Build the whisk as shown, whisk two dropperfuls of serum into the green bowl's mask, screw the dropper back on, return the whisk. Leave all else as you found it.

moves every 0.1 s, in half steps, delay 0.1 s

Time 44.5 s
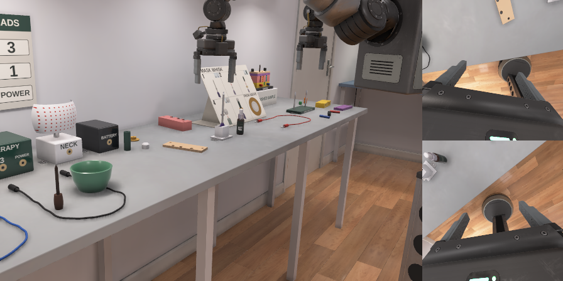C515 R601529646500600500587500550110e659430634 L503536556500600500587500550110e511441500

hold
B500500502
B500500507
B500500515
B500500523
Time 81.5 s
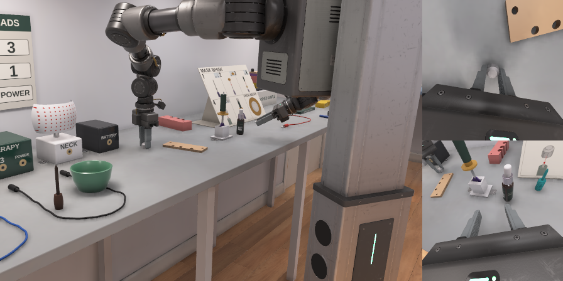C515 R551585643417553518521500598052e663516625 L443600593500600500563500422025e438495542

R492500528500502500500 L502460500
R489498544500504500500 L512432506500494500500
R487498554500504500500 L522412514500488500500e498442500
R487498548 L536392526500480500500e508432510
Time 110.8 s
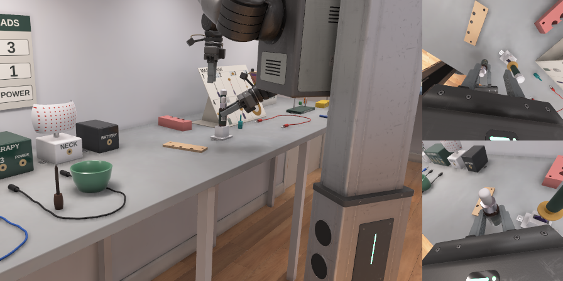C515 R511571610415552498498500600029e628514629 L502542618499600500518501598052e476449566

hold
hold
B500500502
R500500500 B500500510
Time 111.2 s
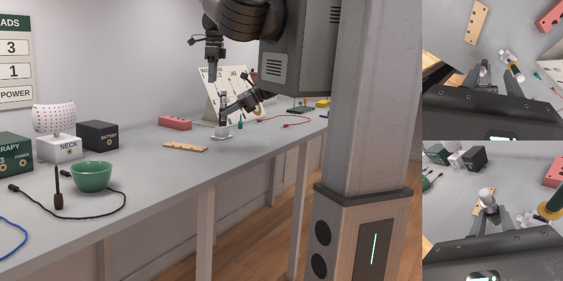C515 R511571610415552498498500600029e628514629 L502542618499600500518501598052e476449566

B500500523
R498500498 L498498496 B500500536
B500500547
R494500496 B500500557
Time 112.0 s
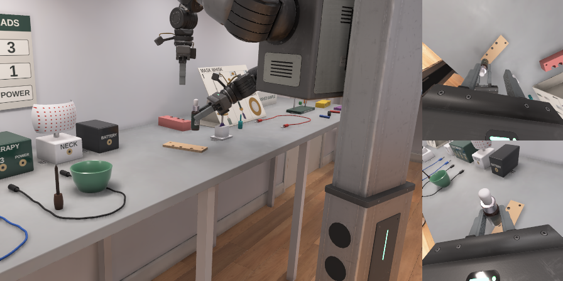C515 R484571587418552475471500596029e595514636 L473542592499600499490501599052e462449538

B500500580
R500498498 B500500580
B500500577
B500500571
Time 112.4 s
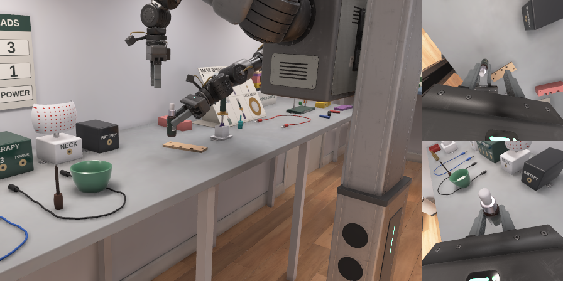C515 R466571561426552457450500586029e563514635 L453542563500600499467501594052e456449509

B500500565
B500500557
B500500547
R502500502 B500500535
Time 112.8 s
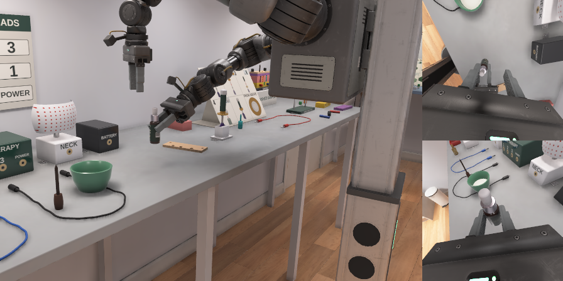C515 R455571536436552443434500575029e532514627 L443542536500600499449501586052e457449480

B500500524
L502498504 B500500512
R502498504 L502500506500502500500
hold
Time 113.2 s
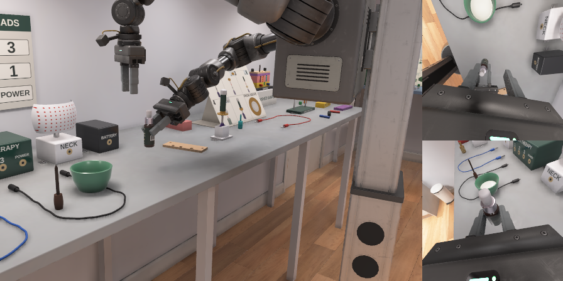C515 R454571531439552440430500572029e527514624 L442542530500600499445500584052e458449475

hold
R500500500
hold
hold
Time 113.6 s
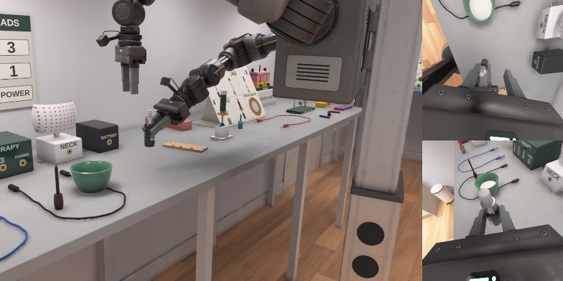C515 R454571531439552440430500572029e527514624 L442542530500600499446501584052e458449475

hold
R492506492 L500510494
R484514482500498500500 L500522484500502500500
R470526468500496500500 L496542472
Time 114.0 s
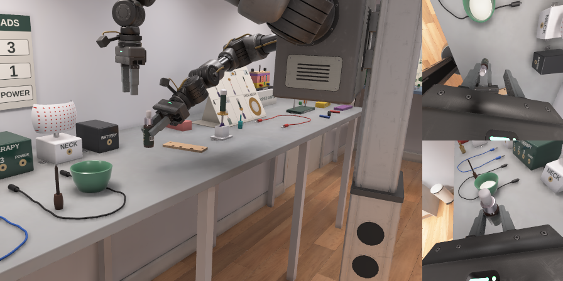C515 R453572530439552440430500571029e526515622 L442544529500600499446501584052e457450474

R457538459500494500500 L494556462500502500500
R451542453500494500500 L495562458500504500500
R453540457500494500500e467518438 L495560458502504500500
R464530466e473512448 L498548468
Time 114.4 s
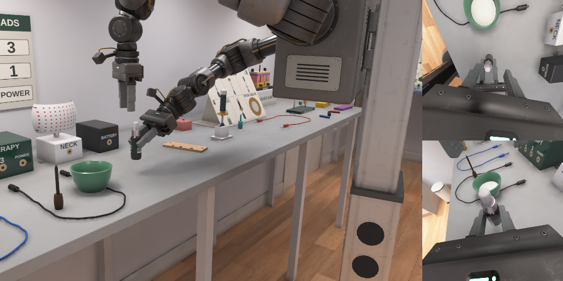C515 R444580521442552438427501568029e521519614 L441555522500600499448501586052e454455470

R478518478502498500500e484510464 L498530480
R490508490e494504484 L500514490
hold
L502500502500502500500
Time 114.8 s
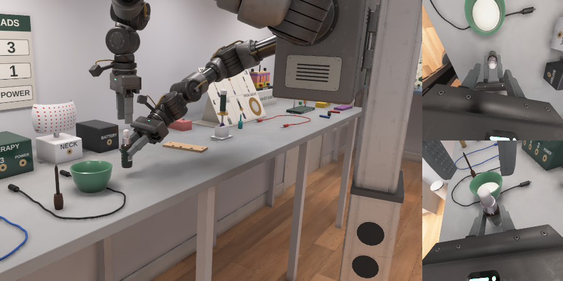C515 R440583518443553437426500567029e517521606 L440560518500600500448500586052e451459466

hold
L500498500
hold
hold
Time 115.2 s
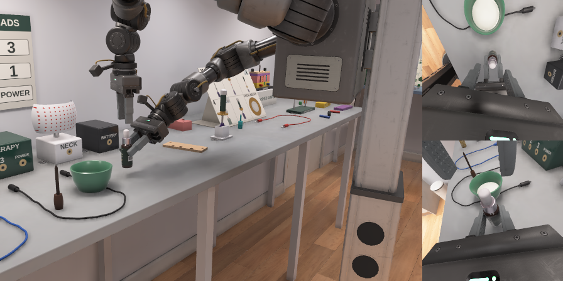C515 R440583518443553437426500567029e517521606 L440560518500600500449500586052e451459466

R502510500
R502522500 L502502500
R502528500 L502514500
R500524500 L502528502
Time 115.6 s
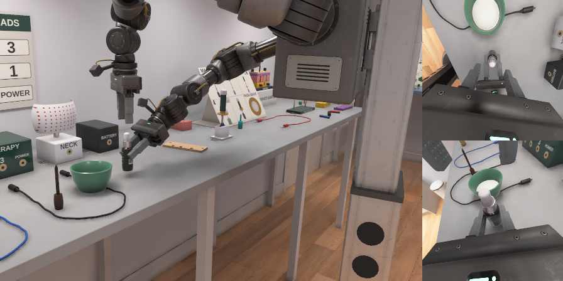C515 R440586518443553437426500567029e517523605 L440561518500600500449500586052e451459466

R500522500 L502546504
R500518500 L504558504
R500510500 L504562502
L502556500500500500490
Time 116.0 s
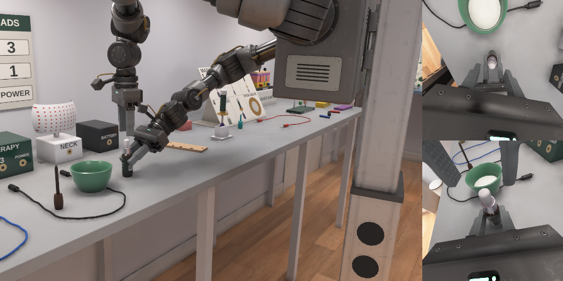C515 R440591517443552437426500567029e518526603 L441571519500600500449500586052e450466468

L500548500
L502540500
L500532500
L500524500
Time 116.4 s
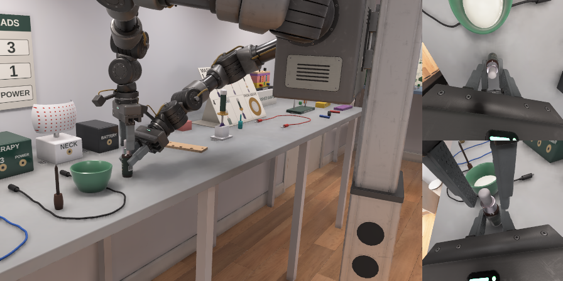C515 R440591517443552437426500567029e518526603 L441581519500600500449500586042e449474470

hold
L500504500
hold
L500500500500500500460
L500500500500500500460
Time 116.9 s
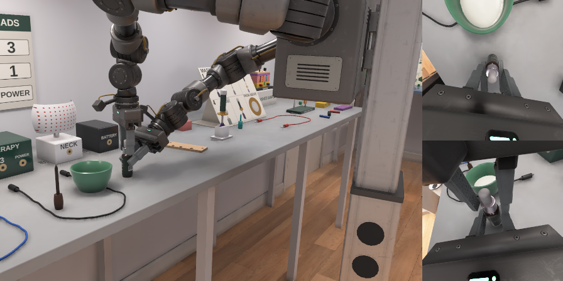C515 R440591517443552437426500567029e518527603 L441583519500600500449500586042e449476471

L500500500500500500461
R502502500
R502502500
hold
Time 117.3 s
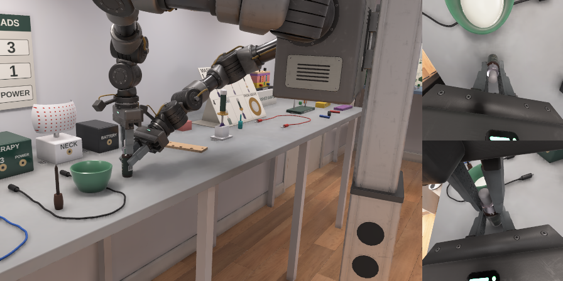C515 R440591518442552437426500567029e518527603 L441583519500600500449500586024e449476470

hold
L500500500500478500500
L500500500500456500500
L498500500500444500500
